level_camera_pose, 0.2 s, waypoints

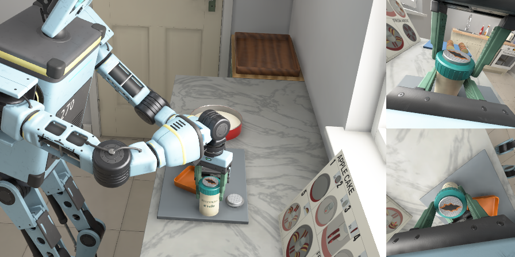R 81 931 1211, 0 100 -1, -89 0 45, 69. L 81 971 1211, -10 20 -97, -99 1 11, 59. Camera 1045, 2 52 85, 100 -3 0
R520733553500600499411500545069 L520743553490520403401501511059

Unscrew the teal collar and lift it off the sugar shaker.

R520733553500600499405500530058 L521743553490520403401501510048
